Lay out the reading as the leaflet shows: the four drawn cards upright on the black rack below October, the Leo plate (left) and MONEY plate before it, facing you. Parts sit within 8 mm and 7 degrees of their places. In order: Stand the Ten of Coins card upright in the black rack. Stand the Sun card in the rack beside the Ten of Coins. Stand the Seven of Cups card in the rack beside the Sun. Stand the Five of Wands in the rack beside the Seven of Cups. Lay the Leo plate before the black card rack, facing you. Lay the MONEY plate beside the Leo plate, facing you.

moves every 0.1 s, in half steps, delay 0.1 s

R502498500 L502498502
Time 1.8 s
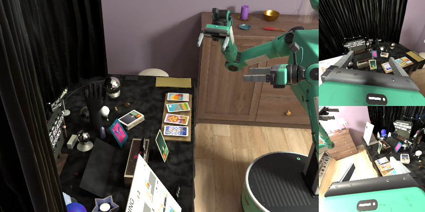C535 R558691642467533411406502535110e608753723 L573657523408522534539528588110e645722458

B501502500
B503508499
B506516497
B509524496
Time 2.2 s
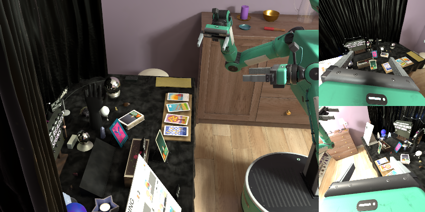C535 R557691640467533411406502535110e607753720 L571657521409522534539528588110e643722455

B512532495
B514539494
R502498498 B516546492
B519551491
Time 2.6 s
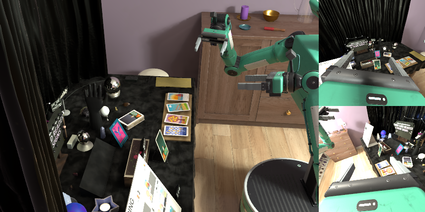C535 R552691625466533412407502537110e604753705 L564657506409522536541528587110e635722440

B521556491
B522560491
B523563490
L504498498 B524565489
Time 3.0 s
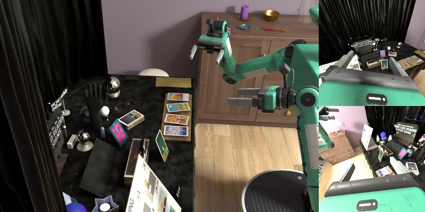C535 R545691603463533413408502540110e599753681 L553657483410522539544528586110e622722415

B524566489
B524566489
B524565490
B524563490
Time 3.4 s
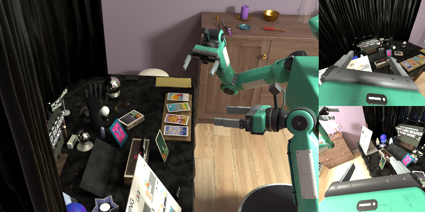C535 R535691579460533414410502543110e592753655 L540657459412522541546528584110e606722389

B522560490
B521555491
B519550492
B517545493
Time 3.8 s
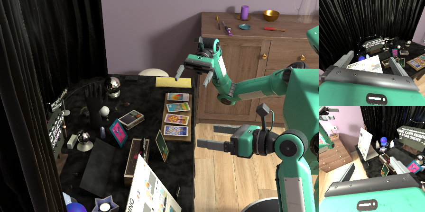C535 R526691558458533416411502545110e585753634 L528657438413522544549527583110e592722367

B514539493
B511532495
B508524496
B506515497
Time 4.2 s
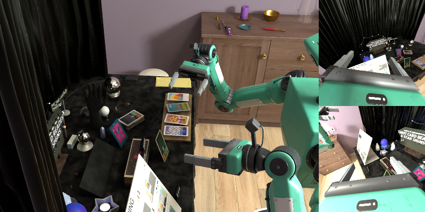C535 R521691546456533416412502547110e581753621 L520657426414522545550527582110e584722354

B503507499
hold
hold
hold
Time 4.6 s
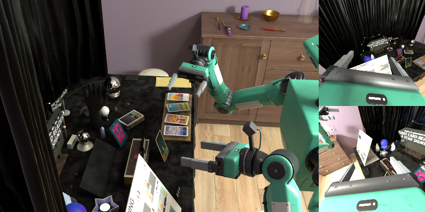C535 R521691546456533416412502547110e581753619 L520657426414522546550528582110e583722352

hold
hold
hold
hold
E488506
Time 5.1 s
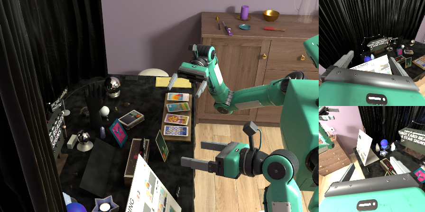C535 R520691545456533416412502547110e580753619 L520657425414522545550528582110e583722352

E461517
E429531
E406542
E402543
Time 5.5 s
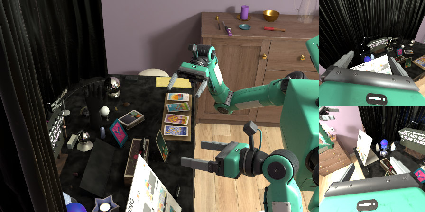C535 R520691545456533416412502547110e580753619 L520657425414522545550528582110e583722352

E421535
hold
hold
hold
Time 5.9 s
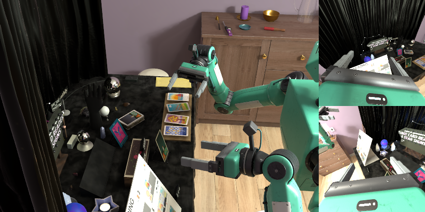C535 R520691545456533416412502547110e580753619 L520657425414522545550528582110e583722352

hold
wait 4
R502500499
R501502493503500496500
R500504484506498494500e490482507
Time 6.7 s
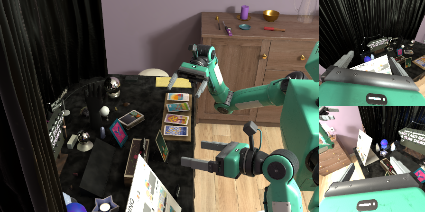C535 R520691545456533416412502547110e580752619 L520657425414522545550528582110e583722352

R500506479508498493500e490474515
R498510476509498491500e488470516
R499514473509500488500e486464517
R497518470513502486500e485456519
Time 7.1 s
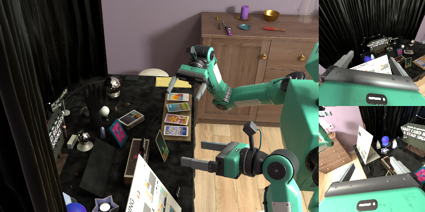C535 R519693540460541418411505546110e577746623 L520657425414522545550528582110e583722352

R495526471516502484500e485448522
R494532476517504481500e487444526
R492540481519506481500e489442526
R492546489521510480500e492436527
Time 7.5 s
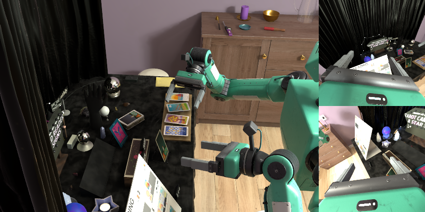C535 R518700534464556425414511549110e574734628 L520657425414522545550528582110e583722352

R490550499523514479500e497430531
R488556511523518476500e499426532
R484560525523522476500e503424530
R483564539523528476500e510428531
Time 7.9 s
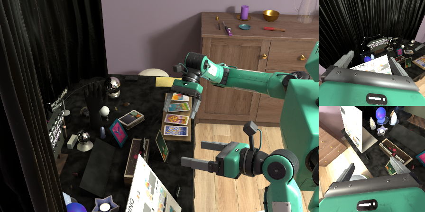C535 R515712534468573440422516561110e574718635 L520657425414522545550528582110e583722352

R483564553523530479500e516430530
R483564566523534479500e521430530
R486562578521536480500e524434528
R487558589519538481500e528438526
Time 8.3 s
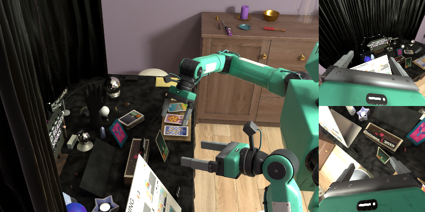C535 R511726547470587461442516580110e579703642 L520657425414522545550528582110e583722352

R492554598518540483500e532444526
R496550602516540484500e535448522
R502548604515540485500e534456520
R504542603513540486500e537462521
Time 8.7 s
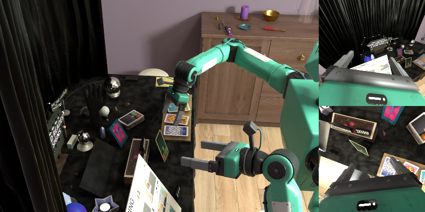C535 R509738568473594480470511595110e587692647 L520657425414522545550528582110e583722352

R509538600512538489500e535466518
R512534594510536490500e534468516
R515528585509532491500e530474513
R517524577507528492500e530482513
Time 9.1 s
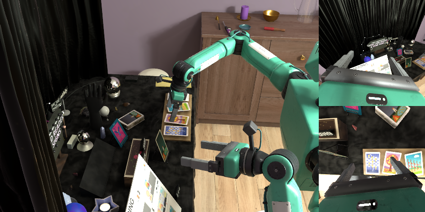C535 R511747589478597495499505600110e595685651 L520657425414522545550528582110e583722352

R518522566506526494500e526482511
R516518555504522495500e520486507
R514512542503516496500e514490504
R511508533504512498500e511492503
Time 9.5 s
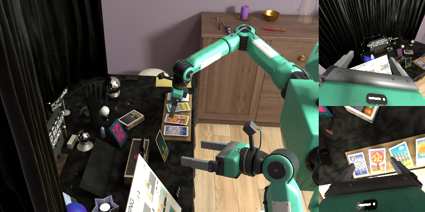C535 R515752602482598502517501599110e601683653 L520657425414522545550528582110e583722352

R508504519504508498500
R504502507
hold
hold
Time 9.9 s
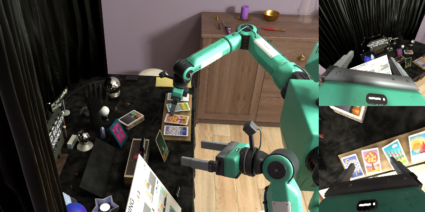C535 R516753606483599504521500598110e602682653 L520657425414522545550528582110e583722352

hold
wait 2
R504496500
hold
hold
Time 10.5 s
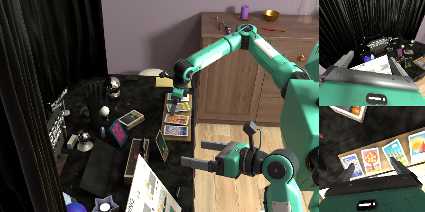C535 R516753606483599504521500598110e602682653 L520657425414522545550528582110e583722352

hold
R499514498498500501490
R496532497498500501476
R495546496
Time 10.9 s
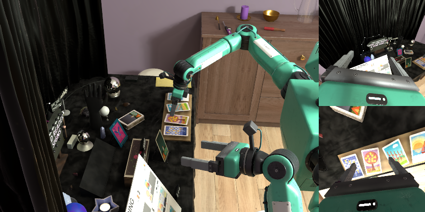C535 R516756606483598503521500598086e601683653 L520657425414522545550528582110e583722352

R494550494500500500496
R495542496
R499532498
R499528498
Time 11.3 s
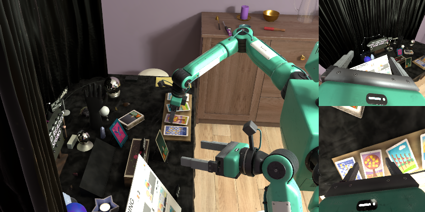C535 R515766605483599503521500598082e598686652 L519657425414522545550528582110e583722352

R502526499
R502514499
hold
hold
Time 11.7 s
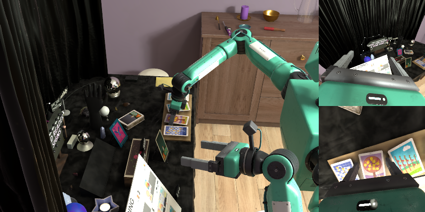C535 R515769605483599503521500598082e597687652 L520657425414522545550528582110e583722352

R503498501500500500481
hold
hold
hold
R502496499
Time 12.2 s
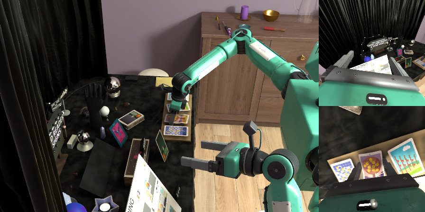C535 R515769605483599503521500598063e597687652 L520657425414522545550528582110e583722352

R502484499
R500470500e499488498
R500464500e502482499
R503464501
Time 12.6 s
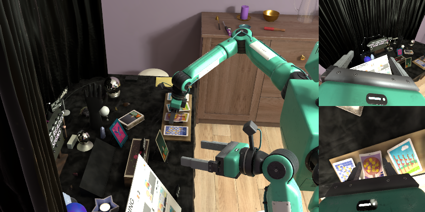C535 R514765605483599503521500598063e598685652 L520657425414522545550528582110e583722352

R503478501
hold
hold
hold
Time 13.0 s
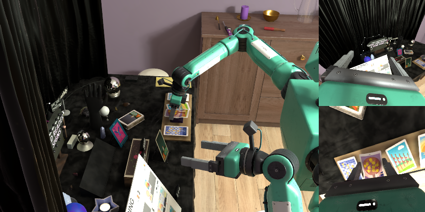C535 R514762605483599503521500598063e599684652 L520657425414522545550528582110e583722352

R488486486499500503500
R469472469501500506500
R449462453501500511500
R435456440502498512500
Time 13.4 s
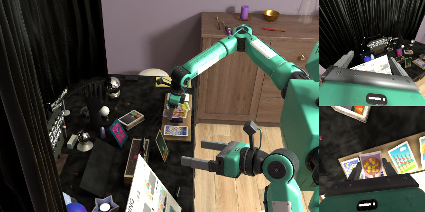C535 R510758600480598504521501598063e593682649 L520657426414522545550528582110e583722352

R430454434503498514500
R426452431501498515500e436474453
R426452431501498515500e435474447
R426452431502498517500e438476445
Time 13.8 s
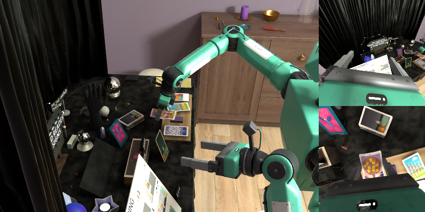C535 R493749586470595505520501598063e579677639 L519657425414522545550528582110e583722352

R428456430502498517500
R427460428502498517500
R426466427502496520500
R425470425503496521500
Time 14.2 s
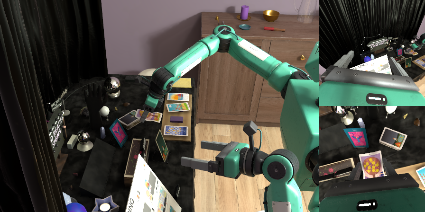C535 R477740571459591506518501598063e566674627 L520657425414522545550528582110e583722352

R427478424503498521500e445494428
R426486419503498521500e446496422
R428496418503496523500
R430506417503496523500
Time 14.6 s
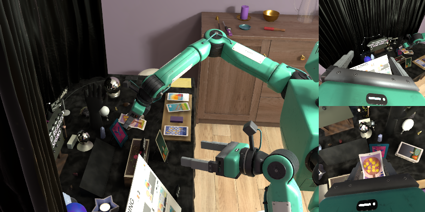C535 R460736554446584507516502599063e555673611 L520657425414522545550528582110e583722352

R433514418502496524500
R434520417503496526500
R437526418504496528500
R439528417504496528500e466534409
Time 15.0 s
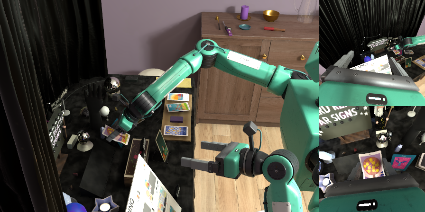C535 R444740536432573508513501599063e545680593 L520657425414522545550528582110e583722352

R442530418504496528500
R446528422504498528500
R458528436503498523500
R472520454502498517500
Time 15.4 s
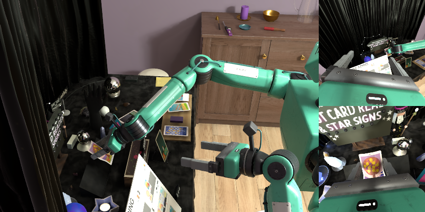C535 R432746518419558508511500599063e540688574 L519657425414522545550528582110e583722352

R488510477501498511500
hold
hold
hold
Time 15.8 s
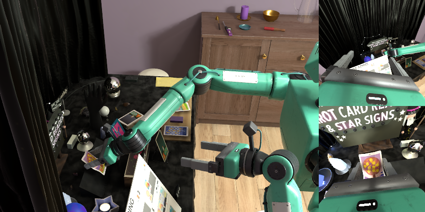C535 R429748513416553508509500600063e539691570 L520657425414522545550528582110e583722352

R501500502
hold
R501500490
R499504473
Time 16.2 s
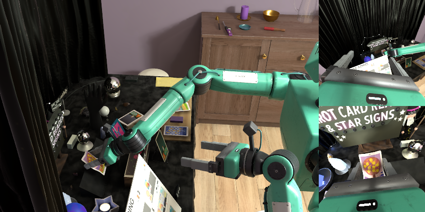C535 R429749513416553508509500600063e539691569 L520657425414522545550528582110e583722352

R497510452
R497512436
R498512437501500502500
R498514455
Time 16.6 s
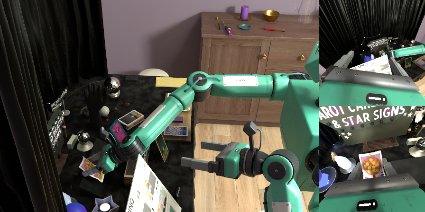C535 R427751502416553508509500600063e539696557 L519657425414522545550528582110e583722352

R500516475
R500518488
R502522495
R504522498
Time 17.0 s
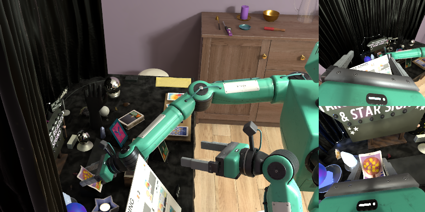C535 R426756496415553508509499600063e539700551 L520657425414522545550528582110e583722352

R504516500500500500512
R502506504
R502500504
hold
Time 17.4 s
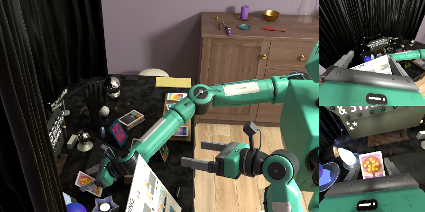C535 R427759496416553508509499600075e540702551 L520657425414522545550528582110e583722352

hold
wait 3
R503496505
hold
hold
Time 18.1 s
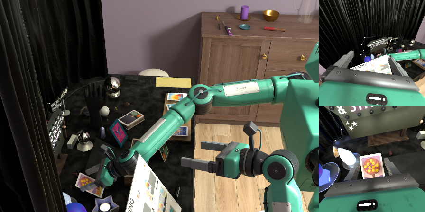C535 R427759496416553508509499600075e540702551 L520657425414522545550528582110e583722352

hold
R506474506e501480506
R511452517499500498500
R527446545499500494500
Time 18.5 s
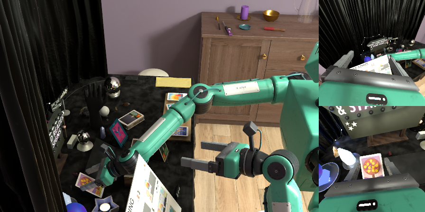C535 R427755497415553508509499600075e539697554 L519657425414522546550527582110e583722352

R541456571499500489500
R546466589500500487500
R551476593499500485500e513458602
R553488597499500485500e520466603
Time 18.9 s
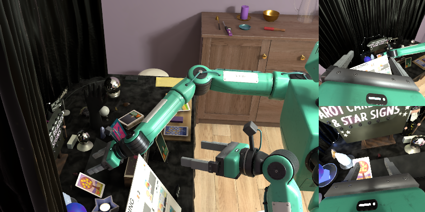C535 R436747512420559508509499600075e540686576 L520657425414522546550528582110e583722352

R554494598499500485503e524472599
R555500597499500485500e528478594
R555500597499500485500e535480593
R555504597498500483500e536486587
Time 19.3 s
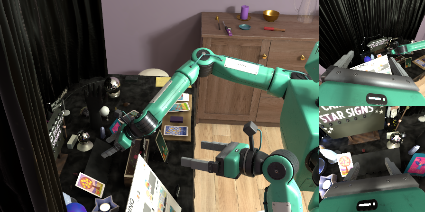C535 R447746532426567507509500600078e547680598 L520657425414522546550528582110e583722352

R554504598498500483500e539492584
R555508597500500484500e544492581
R555508597499500485500e546494575
R554508596499500485500e553494576
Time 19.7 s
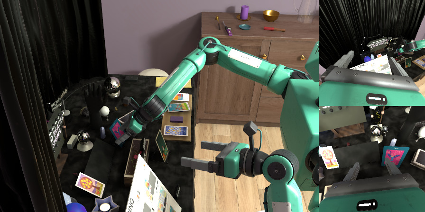C535 R459747553434575506509500600078e557678616 L520657425414522546550528582110e583722352

R555508597499500485500e555496572
R555508597499500485500
R554508596499500485503
R554510596499500485500
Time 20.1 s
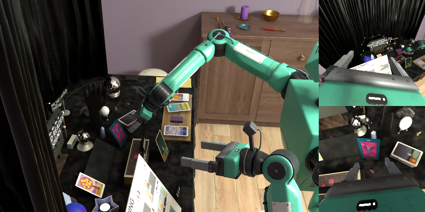C535 R471749573443582505509500600078e570678632 L520657425414522546550528582110e583722352

R554508596499500485500e558502553
R554508596499500485500
R553510594499500485500
R555512593500500484500
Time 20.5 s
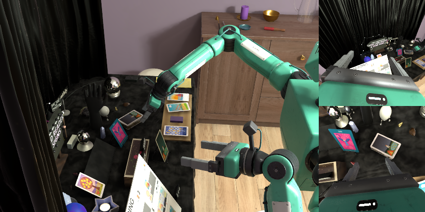C535 R483752594452588504509501600081e585679644 L520657425414522546550528582110e583722352

R555510593500500484500
R555510593499500485500e560510535
R556512595499500485500e557508530
R555512593500500487500
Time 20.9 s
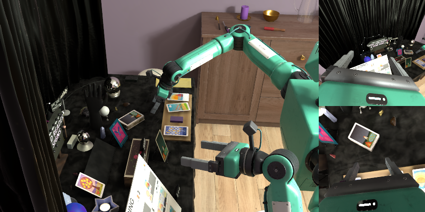C535 R495754614463593502508501600081e598682652 L520657425414522546550528582110e583722352

R555514593500500487500
R555514593499500485500
R555514593500500484500
R554514591501502486500
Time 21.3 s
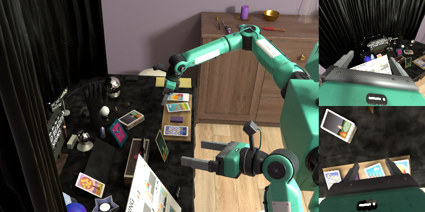C535 R507758634473596501508501600081e611686657 L520657426414522546550528582110e583722352

R553516585500502487500
R544512567499500489500e522504506
R531508549500500491500
R516502525
